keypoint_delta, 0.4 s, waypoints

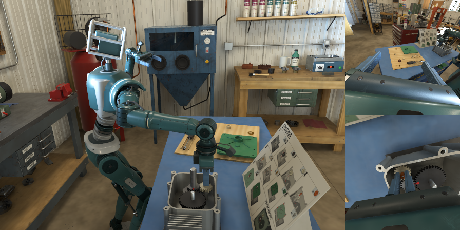R 101 571 779, 0 100 1, -11 1 -99, 13. L -131 292 1677, 78 24 -57, -61 12 -78, 110. Base. Camera 682, -1 37 93, 100 4 0

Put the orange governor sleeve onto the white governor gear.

R500501500501500514498500485 L500500500 B500500500
